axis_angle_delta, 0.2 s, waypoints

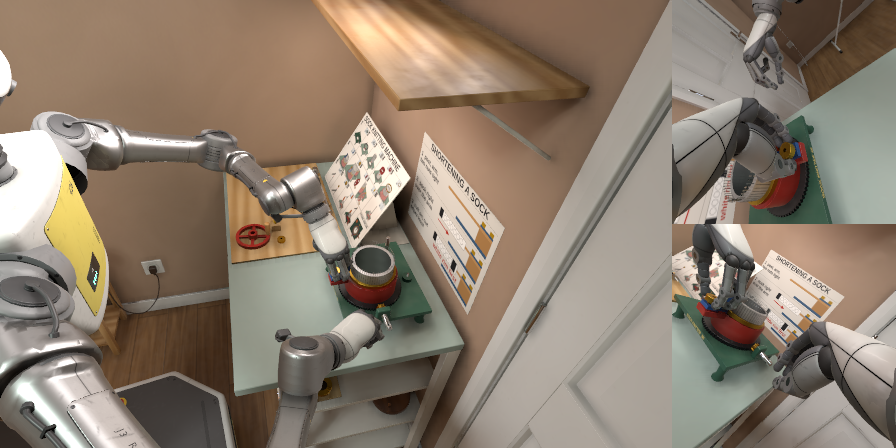R 607 -229 138, 39 16 -91, 84 34 42, 7, tips 17 39 135, 26 62 136, 7 62 135, -10 43 72. L 618 -25 146, 24 3 -97, -14 99 0, 27, tips 15 -29 134, 26 -71 136, 7 -74 135, -11 -43 71. Base. Camera 345 -651 898, 30 69 -66, 93 -37 4

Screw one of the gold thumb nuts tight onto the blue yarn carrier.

right position: 0.0 0.0 0.0; gripper: 0.6; thumb: 0.0 0.0 0.0; middle: 0.0 0.0 0.0; ring: 0.0 0.0 0.0
left position: 0.0 0.1 -0.1; rotation: 0.03 0.00 -1.00 11.6; gripper: 0.3; thumb: 0.2 -2.2 -0.7; index: -0.1 1.0 -0.3; middle: -0.1 1.2 -0.4; ring: 0.0 0.0 -0.2
base: 0.0 0.0 0.0
